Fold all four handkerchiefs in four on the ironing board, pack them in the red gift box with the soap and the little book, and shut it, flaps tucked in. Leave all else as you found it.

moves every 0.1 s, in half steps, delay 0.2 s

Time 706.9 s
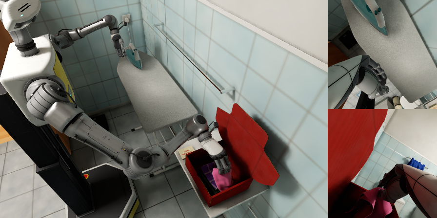C544 R555710370532579448524440423000t518545633i525560635m506559635r489554632e465674356 L417685589536538415515407466022t515469634i525431636m507430635r489430631e321651579

R497504497492506492500t501511496
R497504497497504495500t501511496
Rt501511496
Rt501511496
Rt501511496
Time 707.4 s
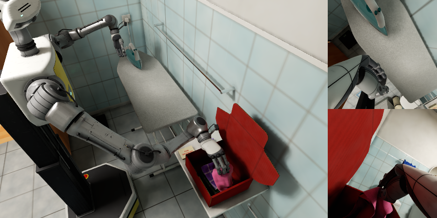C544 R555711369534573440515433427000t518545633i525560635m506559635r489554632e466676360 L417685589536538415515407466022t515469634i525431636m507430635r489430631e321651579

Rt501511496
Rt501511496
Rt501511496
R499502496t501511496
R502500492t501511496
R505498489t501511496
R508498483502500500500t501511496
R511498480t501511496
R514498476504498501500t501511496
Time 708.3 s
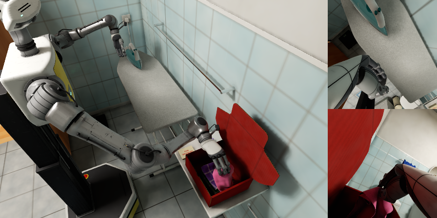C544 R556710368534573441515433427000t518545633i525560635m506559635r489554632e466675360 L417685589536537415515407466022t515469634i525431636m507430635r489430631e321651579

R514498476t501511496
R511500478504498501500t501511496
R508500483504498501500t501511496
R505502489504498501500t501511496
R501512494t501511496
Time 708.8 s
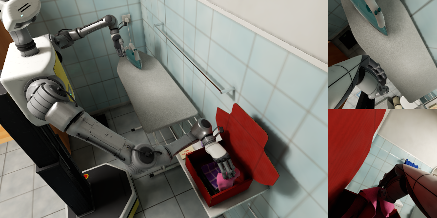C544 R560710363534575443517436425000t518545633i525560635m506559635r489554632e467673358 L417685589536538415515407466022t515469634i525431636m507430635r489430631e321651579

R496524499502498499500t501511496
R495528503t501511496
R493526504502500500500t501511496
R492522508t501511496
R489520512503500503500t501511496
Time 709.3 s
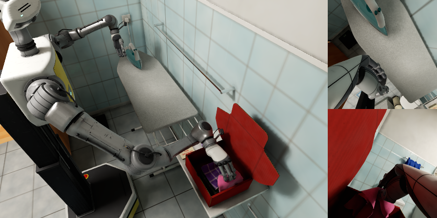C544 R560714363534576445518437424000t518545633i525560635m506559635r489554632e466675360 L417685589536538415515407466022t515469634i525431636m507430635r489430631e321651579

R488518516t501511496
R486518517504500501500t501511496
R485518519504498501500t501511496
R485516519503498503500t501511496
R486516515505498503500t501511496e508500528
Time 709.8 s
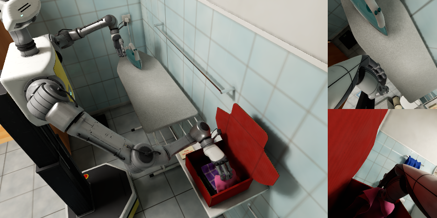C544 R557720369533578447519439423000t518545633i525560635m506559635r489554632e464678362 L417685589536538415515407466022t515469634i525431636m507430635r489430631e321651579

R486516515507498504500t501511496
R488514516509496506500t501511496
R488514516509496506500t501511496
R486514515509496504500t501511496
R486516515509496504500t501511496
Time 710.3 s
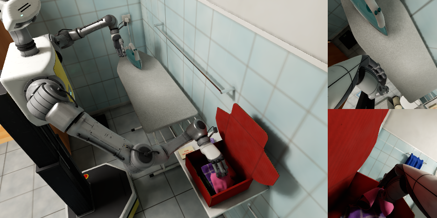C544 R555723374531582453524445420000t518545633i525560635m506559635r489554632e464679362 L417685589536538415515407466022t515469634i525431636m507430635r489430631e321651579

R488516516511496507500t501511496
R488514518510494509500t501511496
R486514517512490509500t501511496
R486514515512490509500t501511496
R489514514512490509500t501511496
